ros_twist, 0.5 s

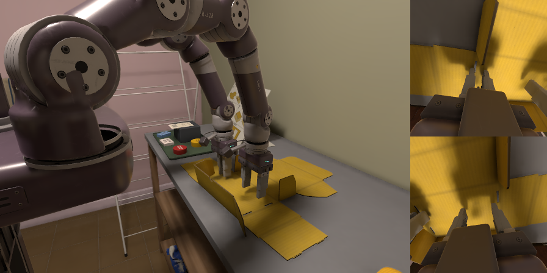R 495 -67 887, -1 1 -100, -1 -100 -1, 57. L 500 88 873, -1 -8 -100, -2 -100 8, 19. Base. Camera 59 -542 1272, 47 82 -33, 86 -51 -3

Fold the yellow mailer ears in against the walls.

right_twist: {linear: {x: -0.158, y: -0.077, z: 0.128}, angular: {x: 0.24, y: -0.02, z: -0.01}}
right_gripper: {position: 0.000}
left_twist: {linear: {x: -0.013, y: -0.078, z: -0.033}, angular: {x: 0.13, y: 0.00, z: -0.01}}
left_gripper: {position: 0.078}
cmd_vel: {linear: {x: 0.000, y: 0.000}, angular: {z: 0.000}}
